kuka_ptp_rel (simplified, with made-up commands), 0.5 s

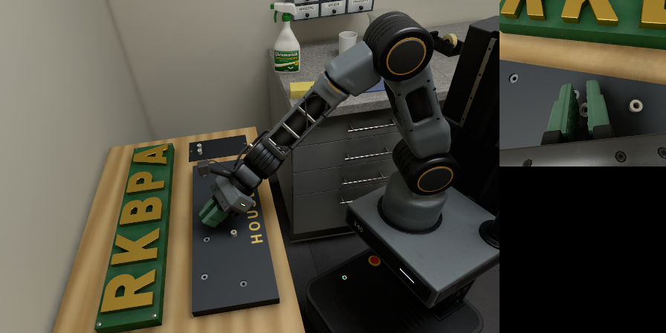R joints 24 16 123 -63 -21 -133, 549 -154 921, 80 -2 -60, -2 -100 0, 12. Torso joints 406. Base. Camera 654 380 1523, -29 -70 -65, -89 45 -9

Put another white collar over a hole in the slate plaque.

PTP_REL {A1 -1.25, A2 1.55, A3 -0.21, A4 3.30, A5 -0.42, A6 -3.65}
GRIP(0.4)
